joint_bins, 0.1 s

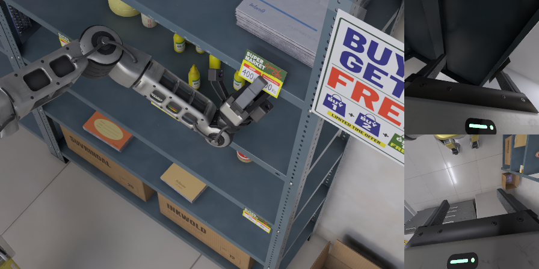R joints 155 4 -102 73 -26 104 -109, 277 31 1388, 0 0 -100, 0 100 0, 110. L joints 14 77 -39 72 -79 -94 19, 397 647 1219, 32 35 88, 0 -93 37, 110. Torso joints 487. Camera 702 21 2221, -29 38 -88, 80 60 0

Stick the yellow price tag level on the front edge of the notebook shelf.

128 128 128 128 128 128 128 255 128 127 128 125 127 128 130 255 128
